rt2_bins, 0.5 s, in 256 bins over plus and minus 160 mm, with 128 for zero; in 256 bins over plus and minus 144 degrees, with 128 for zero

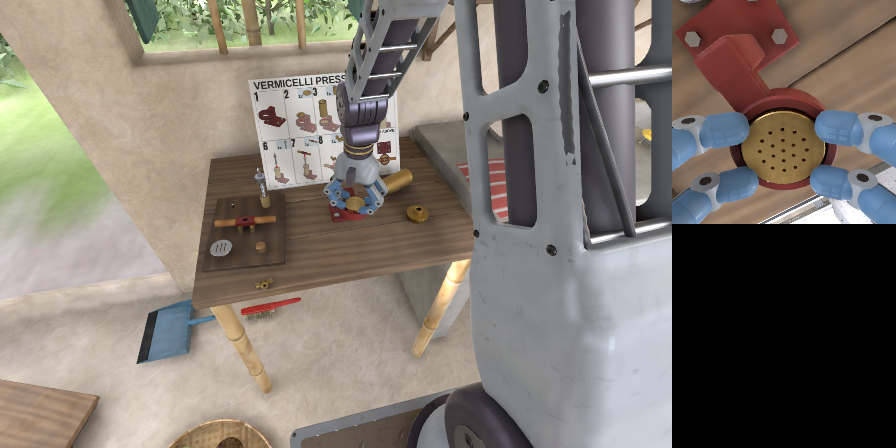R 810 17 90, 1 -1 -100, -54 -84 0, 36, tips 18 -26 131, 18 25 130, -18 23 130, -18 -24 130. Camera 309 173 568, 68 -15 -72, -21 -98 0

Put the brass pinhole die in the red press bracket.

0 128 128 128 128 128 128 146 128 122 129 128 137 129 128 138 129 128 119 129
